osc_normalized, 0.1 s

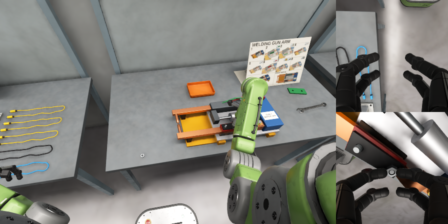R 454 -436 108, -13 -11 -98, 63 -77 0, 13, tips 19 -14 131, 18 15 131, -18 14 130, -18 -13 130. L 303 534 183, 0 0 -100, -100 0 0, 45, tips 18 31 147, 18 -30 147, -18 -30 147, -18 30 147. Base. Head -9 54. Camera 105 -11 806, 57 -9 -81, -15 -99 0

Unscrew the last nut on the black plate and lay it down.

[0.000, -0.004, 0.000, -0.001, 0.000, 0.030, 0.82, 0.000, 0.009, -0.006, 0.000, 0.002, -0.010, 0.000, -0.002, -0.006, 0.000, -0.001, -0.006, 0.000, 0.000, 0.000, 0.000, 0.000, 0.000, 0.28, 0.000, 0.000, 0.000, 0.000, 0.000, 0.000, 0.000, 0.000, 0.000, 0.000, 0.000, 0.000, 0.000, 0.000, 0.000, 0.000, 0.000]
